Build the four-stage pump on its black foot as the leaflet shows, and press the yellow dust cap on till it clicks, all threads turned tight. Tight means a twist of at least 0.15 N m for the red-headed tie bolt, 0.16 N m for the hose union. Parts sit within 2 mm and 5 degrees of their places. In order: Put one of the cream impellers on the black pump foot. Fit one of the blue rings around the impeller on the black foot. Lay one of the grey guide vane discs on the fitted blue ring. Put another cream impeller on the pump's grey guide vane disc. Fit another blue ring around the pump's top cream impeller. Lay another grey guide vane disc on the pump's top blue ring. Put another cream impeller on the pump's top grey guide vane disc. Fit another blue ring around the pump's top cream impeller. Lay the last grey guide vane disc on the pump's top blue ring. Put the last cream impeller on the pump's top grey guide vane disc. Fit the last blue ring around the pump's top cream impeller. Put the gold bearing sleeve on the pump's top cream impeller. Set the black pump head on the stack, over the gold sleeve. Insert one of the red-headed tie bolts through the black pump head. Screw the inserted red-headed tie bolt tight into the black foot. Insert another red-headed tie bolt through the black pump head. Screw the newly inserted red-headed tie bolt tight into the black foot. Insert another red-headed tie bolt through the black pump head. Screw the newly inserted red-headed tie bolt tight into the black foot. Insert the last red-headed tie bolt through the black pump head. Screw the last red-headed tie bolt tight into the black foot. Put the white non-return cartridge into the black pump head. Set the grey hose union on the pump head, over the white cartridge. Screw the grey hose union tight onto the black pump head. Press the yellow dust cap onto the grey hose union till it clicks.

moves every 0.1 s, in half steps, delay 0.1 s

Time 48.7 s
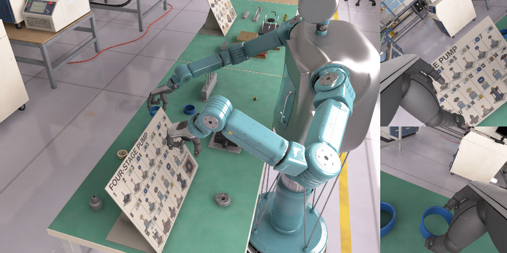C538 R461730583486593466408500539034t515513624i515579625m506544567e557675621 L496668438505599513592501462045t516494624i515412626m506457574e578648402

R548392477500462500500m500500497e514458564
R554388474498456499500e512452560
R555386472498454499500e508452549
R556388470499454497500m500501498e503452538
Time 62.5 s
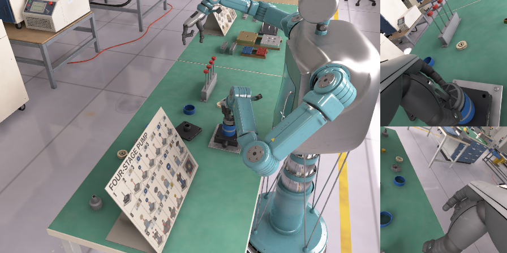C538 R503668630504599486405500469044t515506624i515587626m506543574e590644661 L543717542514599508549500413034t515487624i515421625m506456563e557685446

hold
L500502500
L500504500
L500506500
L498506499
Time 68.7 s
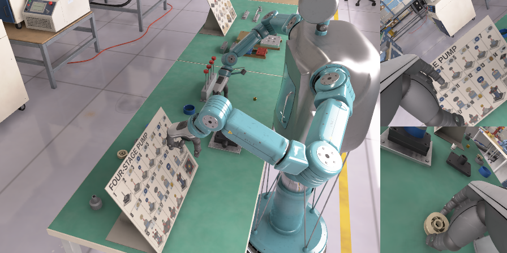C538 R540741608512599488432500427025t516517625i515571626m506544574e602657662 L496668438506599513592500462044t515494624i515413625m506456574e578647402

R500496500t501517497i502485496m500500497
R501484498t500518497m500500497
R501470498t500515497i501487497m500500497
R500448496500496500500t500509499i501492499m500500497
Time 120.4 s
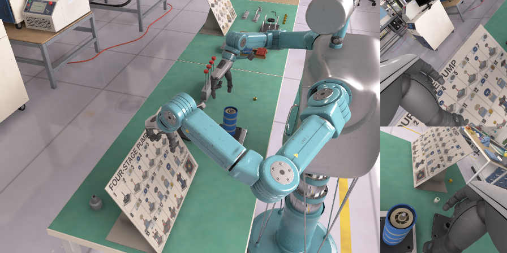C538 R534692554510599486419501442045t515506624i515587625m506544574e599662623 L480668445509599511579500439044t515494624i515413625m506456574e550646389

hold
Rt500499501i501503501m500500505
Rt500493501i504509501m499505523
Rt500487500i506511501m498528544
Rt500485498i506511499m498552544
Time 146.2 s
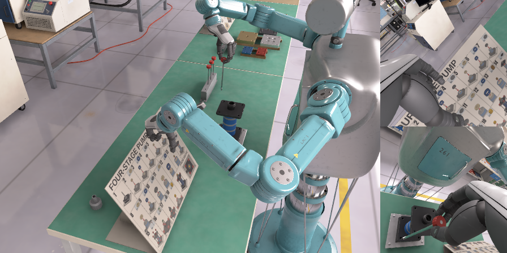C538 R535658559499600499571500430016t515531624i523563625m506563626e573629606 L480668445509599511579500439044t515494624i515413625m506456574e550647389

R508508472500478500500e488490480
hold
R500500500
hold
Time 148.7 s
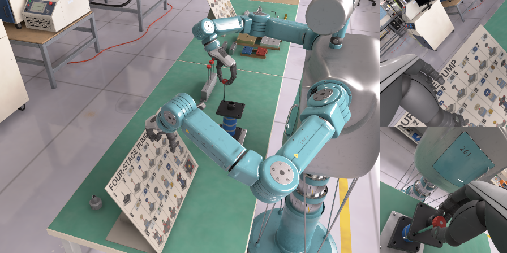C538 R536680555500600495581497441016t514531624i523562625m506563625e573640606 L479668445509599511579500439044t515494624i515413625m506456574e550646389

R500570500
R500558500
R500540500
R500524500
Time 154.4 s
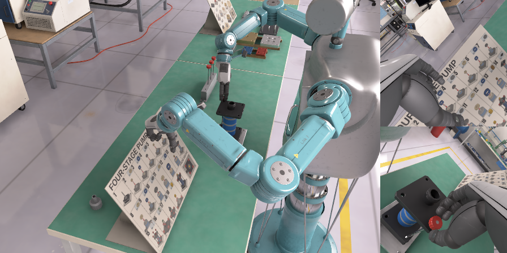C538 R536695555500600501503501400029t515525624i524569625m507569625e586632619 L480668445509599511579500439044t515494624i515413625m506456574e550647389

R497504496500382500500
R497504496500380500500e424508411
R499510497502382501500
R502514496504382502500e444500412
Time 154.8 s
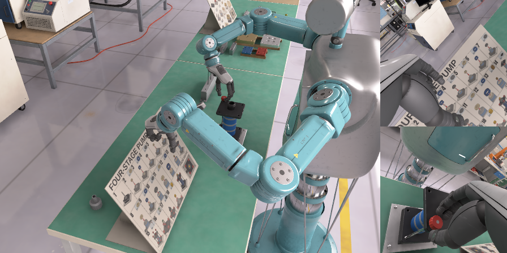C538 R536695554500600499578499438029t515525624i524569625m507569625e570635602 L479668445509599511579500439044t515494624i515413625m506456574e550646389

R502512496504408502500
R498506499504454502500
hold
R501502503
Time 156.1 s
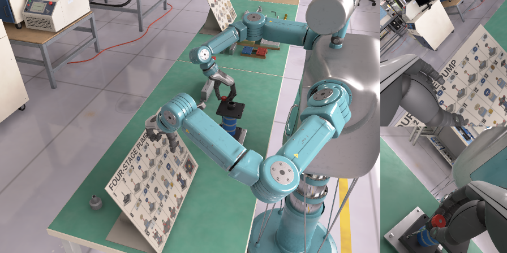C538 R536697554500600500599500486018t515531624i524565625m507564625e566635594 L480668445509599511579500439044t515494624i515413625m506456574e550647389

R500500500500526500500m499493497
R500500500500572500500t501514496i499492498m499492497e523502543
R502500501500606500500
R501498503498616499500t501511497i499494499m500495499e556496583
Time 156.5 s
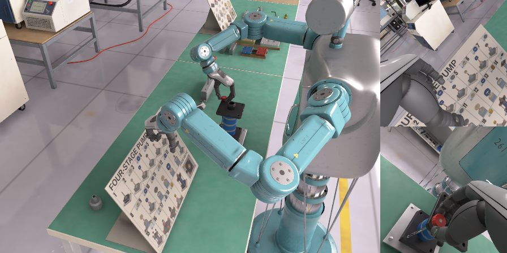C538 R536698554500600501582501443016t515532624i524564625m506562625e571636602 L479668445509599511579500439044t515494624i515413625m506456574e550646388

R502500501498618499500t501513496m500495498
R500500500500618500500t502515495i499493498m500494497
R502500501499614502500t502516495m500493497e574478570
R502500501499608502500
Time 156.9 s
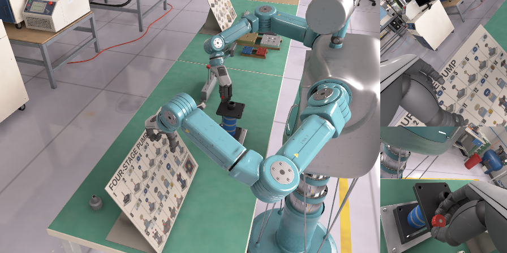C538 R536698555500600501510501400016t514532624i524564625m506562625e585633619 L480668446509599511579500439044t515494624i515413625m506456574e550647389

R501500498497598501500e553458537
R501498498497578501500e531444514
R498498499498562499500
R498500499500554500500
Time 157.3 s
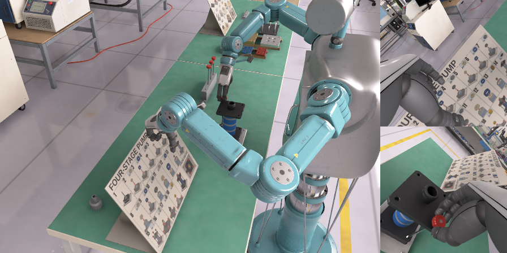C538 R536698555500600501451501413016t514531624i524564625m506562625e593622623 L480668445509599511579500439044t515494624i515413625m506456574e550646389

R501500498500552500500e504462493
R501500498498554499500e505502503
R502500496498558499500e510542516 Le500502500
R501500498500562500500e503556513
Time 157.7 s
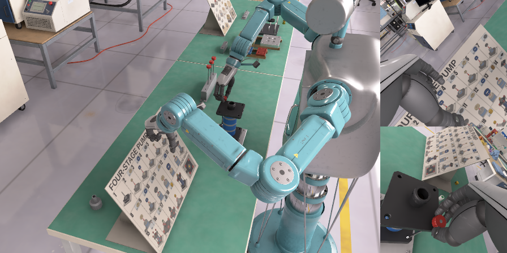C538 R537698555501600500421500439016t513532624i524563625m506562625e595621624 L479668445509599511579500439044t515494624i515413625m506456574e550647389

R498500499500566500500t505516495
R499500497502584501500
R499500497502602501500
R499500497500614500500e423518440
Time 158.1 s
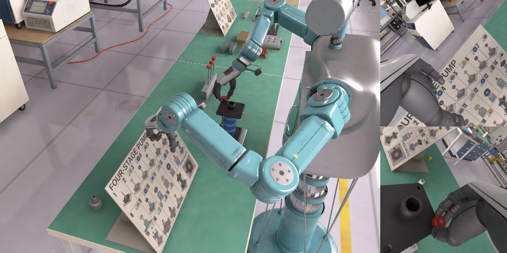C538 R537698555500600500400500495016t513532624i524564625m506562625e589629621 L480668446509599511579500439044t515494624i515413625m506456574e549647389

R497500496500618500500
R497500496502620501500e415520411
R497500496503620499500e423494406
R497500496503618499500e434454396
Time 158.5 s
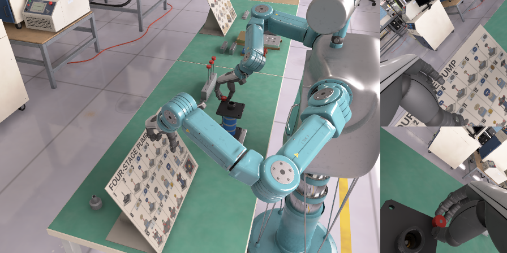C538 R537698554500600499432501573016t513531624i524563625m506562625e572631604 L480668445509599511579500439044t515494624i515413625m506456574e550647389

R496498498503616499500e451460407
R498498499503582499500
hold
R498498499501508498500
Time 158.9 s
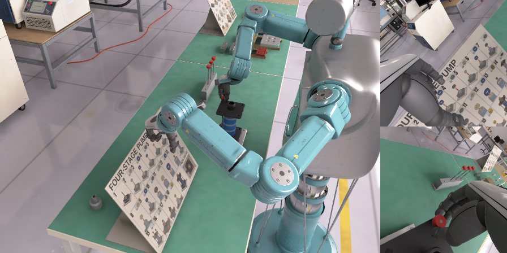C538 R537698554500600500482500598016t513532624i524564625m506562625e566626592 L480668445509599511579500439044t515494624i515413625m506456574e549647389

hold
Rt505514496m500494498
Rt502506498i499497499m500497499
Rt500499500i500501500m500501500
Rt500499500i500501500
R498496499500498500500t500498500i500502500m500502500
R500492500500460500500t500498500i500502500m500502500e511482517
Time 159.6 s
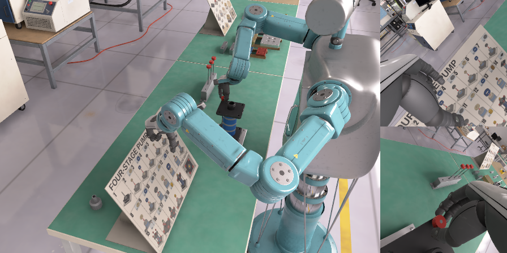C538 R537697554500600500483500599020t513530624i524565625m506564625e565626592 L480668445509599511579500439044t515494624i515413625m506456574e549647389

R501490503501414498500t500497500i500504500m500503500e528462542
R501490503501388498500i500501500m500503499e544460563
R502492501500382500500m500502500e556470579
R502496501498382499500t501498500i500500501e569484588
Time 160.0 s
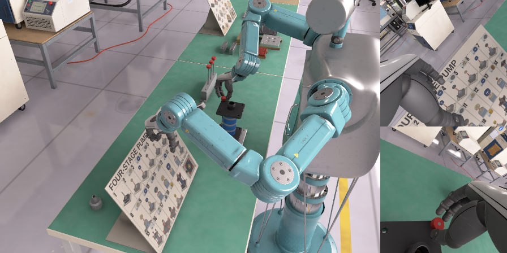C538 R536695554500600500427500569026t513527624i524568625m506568625e574619604 L480668445509599511579500439044t515494624i515413625m506456574e550646388

R501498503498384499500i500501500m500501500
R499498502500382500500t502498500e583494579
R502502501500384500500i500501500m501501500
R499500502498408499500e552478534
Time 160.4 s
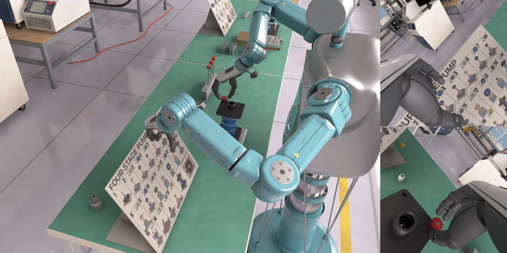C538 R537695554500600501401500488028t514525624i524568625m506569625e590617620 L480668445509599511579500439044t515494624i515413625m506456574e550647389

R496498503497438501500
R497498501498456499500
R500500500498460499500e497460480
R499500502498460499500
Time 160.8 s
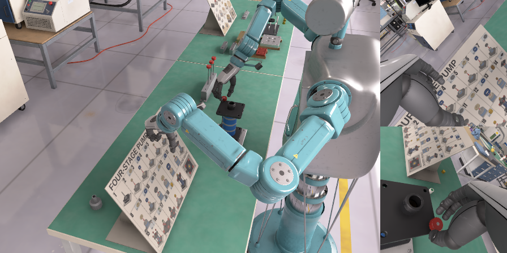C538 R537695554500600500417500444029t515525624i524569625m507569625e593610619 L480668445509599511579500439044t515494624i515413625m506456574e550647389

R496500503500460500500e491466478
R495500502502460501500e498510504
R497500501500460500500
R502500501498460499500e508574536
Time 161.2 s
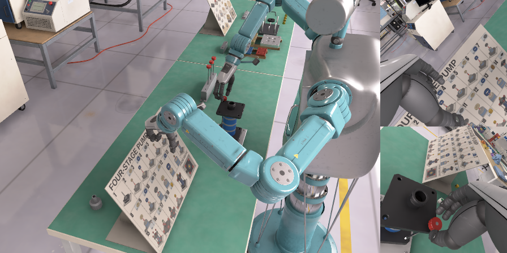C538 R536695555500600501437500423029t515525624i524569625m507569625e593611619 L479668445509599511579500439044t515494624i515413625m506456574e550647389

R502500501500460500500e505576530
R502500501500460500500
R500500500500454500500
R497500501500432500500
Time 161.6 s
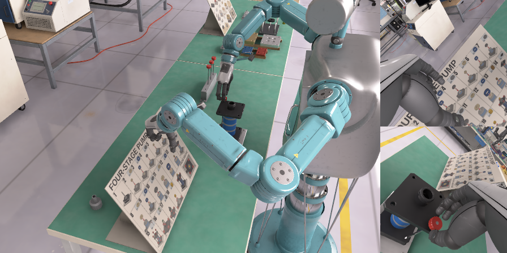C538 R536695555500600500462500407029t515525624i524569625m507569625e592624623 L480668445509599511579500439044t515494624i515413625m506456574e550647389

R496502503500410500500
R497502501500394500500e435532451
R496502498500386500500
R497502496500382500500
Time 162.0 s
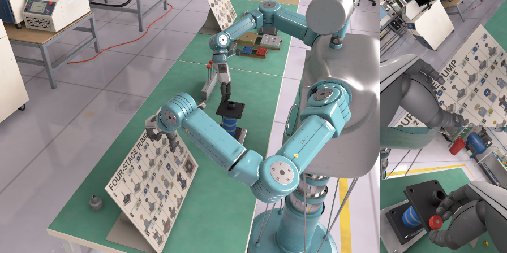C538 R536695555500600500530500405029t515525624i524569625m507569625e580633614 L479668446509599511579500439044t515494624i515413625m506456574e550647389

R499506497502380501500e430512414
R499510497502380501500e437500409
R500514496504386502500e448496414
R502512496504422502500
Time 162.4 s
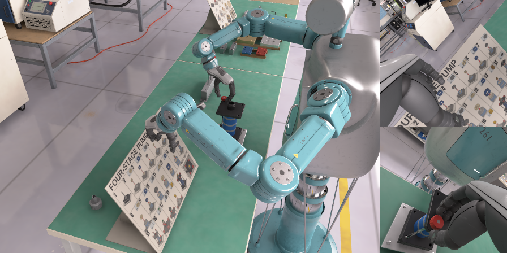C538 R536696554501600498593499462029t515525624i524569625m507569625e567634596 L479668445509599511579500439044t515494624i515413625m506456574e550647389

R500504500504466502500
hold
hold
Ri500498500m500499500
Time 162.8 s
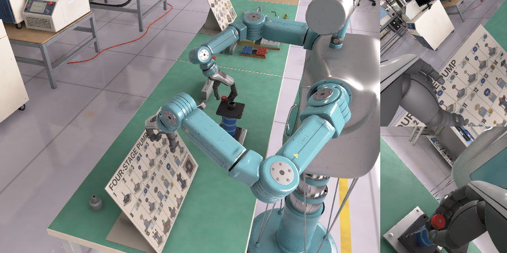C538 R536697554500600500599500486029t515525624i524569625m507569625e566634593 L480668446509599511579500439044t515494624i515413625m506456574e550647389

Rt500504500i500495500m500495500
R500500500500502500500
R502500501i500495500m500495500
Rt500503501i499500500m500495500
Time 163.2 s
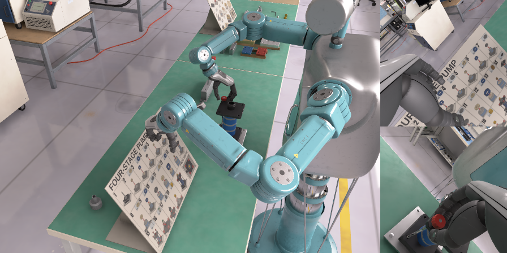C538 R536697554500600500599500485022t515528624i524566626m507565625e566634594 L480668445509599511579500439044t515494624i515413625m506456574e550647389

hold
Rt500504501m499500500
R499500502500508500500t500503499i500496499m500498499
R499502502500548500500t501510496i500492498m500494497
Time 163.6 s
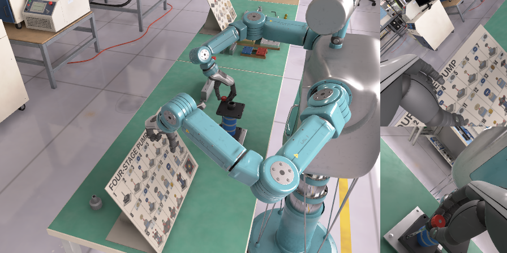C538 R536697554500600500599500485020t515530625i523566626m506563626e566634594 L480668445509599511579500439044t515494624i515413625m506456574e550647389

R499502502500592500500t502514494i499490497m500491496e532504560
R499500502500614500500t502512496i499492498m499493497
R499500502500618500500t502513496m499493497e561492583
R501500503500618500500t503515496i498491498m499492497
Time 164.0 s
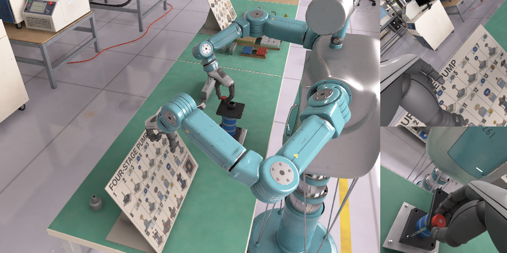C538 R536698554500600501568501427017t514531624i524564625m506562625e575634609 L480668445509599511579500439044t515494624i515413625m506456574e550647389

R501498503499618502500t503516495e577480578
R502500501497614501500
R502500501497606501500e562460546
R502498501497588501500
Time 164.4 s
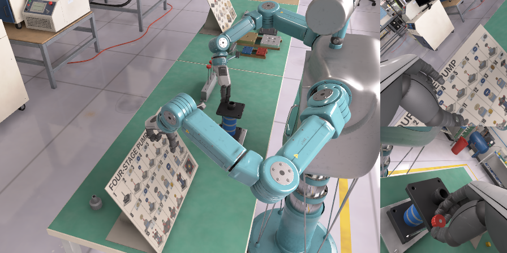C538 R536698555500600501490501401016t515531624i524564625m506561624e590628622 L480668445509599511579500439044t515494624i515413625m506456574e550647389

R501500498497564501500
R501500498500552500500e506440489
R501500498500548500500
R501500498500546500500e497446480
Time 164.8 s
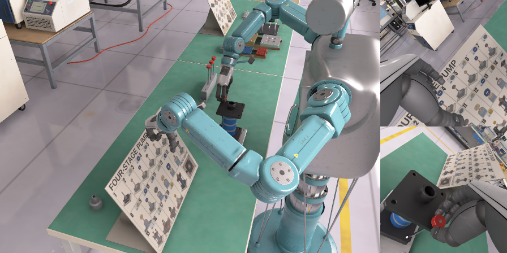C538 R536698555500600501445501416016t515531624i524563626m506560624e593616621 L480668446509599511579500439044t515494624i515413625m506456574e550647389

R504500497500548500500t503515496m501495499e504490500
R504500497500552500500t503517495m500494498e510538519
R501500498500556500500e509568525 Le500500500
R501500498500558500500m500493497e503574520
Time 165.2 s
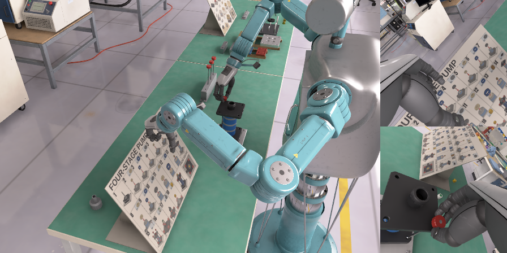C538 R537698555500600500419500442016t514530624i524563625m506561625e594621624 L479668446509599511579500439044t515494624i515413625m506456574e550647389

R501500498500570500500
R501500498500592500500
R499500497500610500500
R499500497500618500500
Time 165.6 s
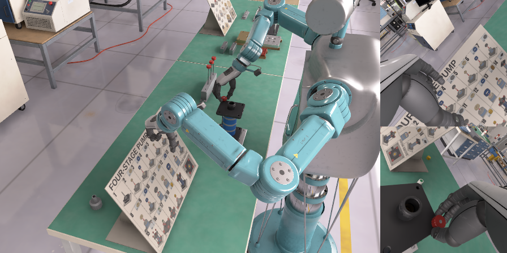C538 R537698555500600500400500497016t514530624i524563625m506561625e586630620 L480668446509599511579500439044t515494624i515413625m506456574e550647389

R500500496500618500500e414510415
R500500496503618499500e420502407
R500500496503620499500t506517495i499492497e430476401
R500500496503620499500e442452398
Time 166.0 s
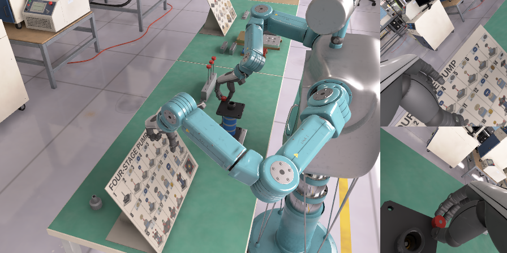C538 R537698554500600499433501574016t513530624i524563625m506561625e570630601 L480668445509599511579500439044t515494624i515413625m506456574e550646389

R497500496503598499500e463466424
R497498496501552498500
hold
hold
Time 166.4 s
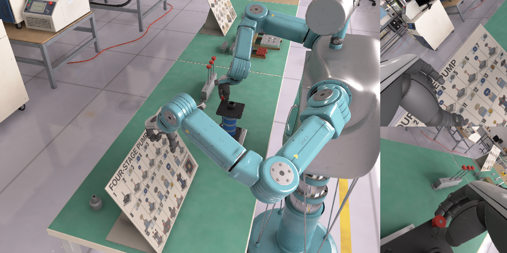C538 R537698554500600500483500599016t514531624i524563625m506562625e565626592 L480668445509599511579500439044t515494624i515413625m506456574e550647389

hold
R498500499500500500500t503509498i499495499m500496499
Rt500501500i500499500m500499500
R496498498t500499500i500501500m500501500
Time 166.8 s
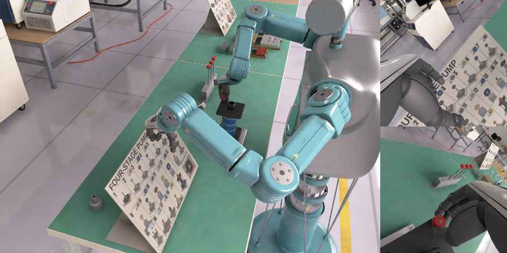C538 R537698554499600500483500599017t514530624i524563625m506562625e565626592 L480668445509599511579500439044t515494624i515413625m506456574e550647389

R496496498501492498500t500499500i500502500m500502500
R498492499501452498500t500498500i500502500m500502500
R502488501498408499500t500498500i500503500m500502499e532468548
R504490502498386499500t501495500i500504500m500505499e548460568
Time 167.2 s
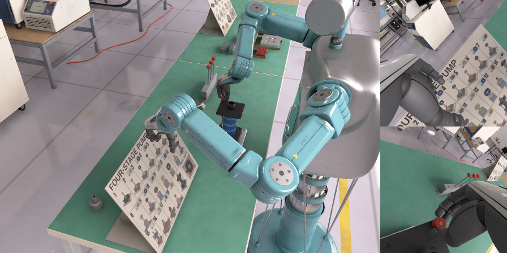C538 R536696554500600500450500587023t514528624i524566625m506565626e568622597 L479668445509599511579500439044t515494624i515413625m506456574e550647389

R504492502500382500500t501496500e560472580
R502496501500382500500t501498500m500503500e570484586
R499500502501382498500
R499498502500382500500e584490577
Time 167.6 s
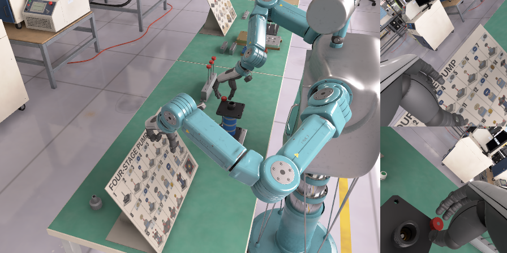C538 R536695554500600501401500517030t515524624i524569625m506570625e583617614 L479668445509599511579500439044t515494624i515413625m506456574e550646388

R501502503498388499500
R499500502498414499500
R496496503497444501500e523474507
R497500501498458499500
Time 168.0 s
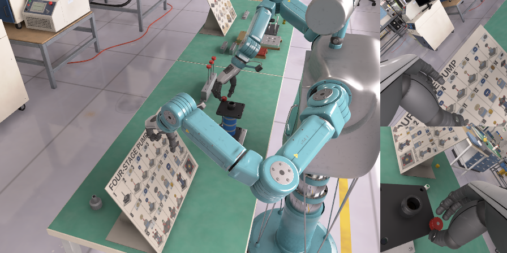C538 R537695554500600501412500453029t515524624i524569625m506569625e593614621 L479668445509599511579500439044t515494624i515413625m506456574e550647389

R498500499498460499500
R500500500498460499500e492450471
R499500502500462500500e490460472
R495500502502464501500e495502497
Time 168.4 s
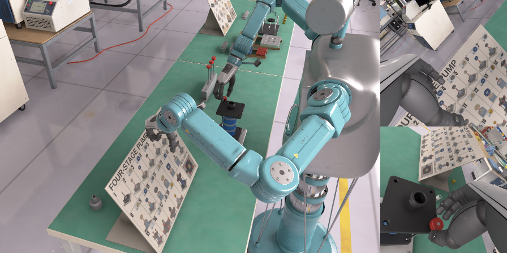C538 R537695554500600500429500430029t515524624i524569625m506569625e592605616 L480668445509599511579500439044t515494624i515413625m506456574e550647389

R497500501500464500500
R502500501500462500500e509576539
R502500501500460500500
R501500503500462500500e499562520
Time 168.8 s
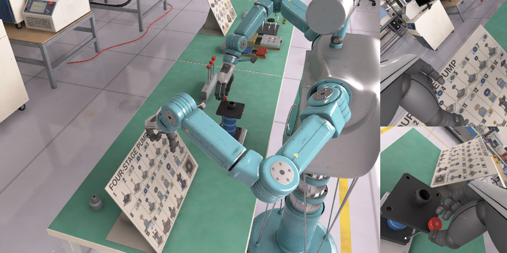C538 R536695555500600500451500413029t515525624i524569625m506569625e593618622 L480668446509599511579500439044t515494624i515413625m506456574e550646389

R500500500500460500500
R499502502500440500500
R496500503500416500500e458544476
R497500501500398500500
